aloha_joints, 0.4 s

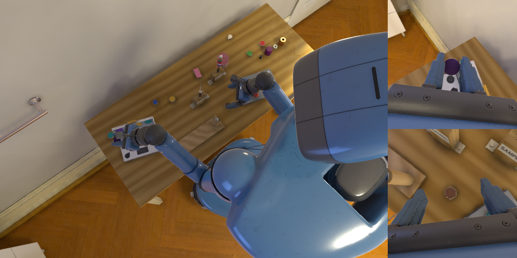R joints -7 -22 144 16 -96 152, 352 -121 874, 38 33 -87, 65 -76 0, 94. L joints 13 3 133 -23 -89 -160, 504 401 988, 58 53 -62, 68 -74 0, 28. Torso joints 619. Base. Camera 95 359 2089, 20 -19 -96, -67 -74 1
[0.225, 0.055, 2.325, -0.399, -1.550, -2.795, 0.30, -0.121, -0.380, 2.505, 0.282, -1.674, 2.645, 1.00, 0.619, 0.000, 0.000, 0.000]

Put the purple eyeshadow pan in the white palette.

[0.247, 0.031, 2.163, -0.278, -1.559, -2.785, 0.20, -0.121, -0.381, 2.505, 0.283, -1.674, 2.644, 1.00, 0.619, 0.000, 0.000, 0.000]
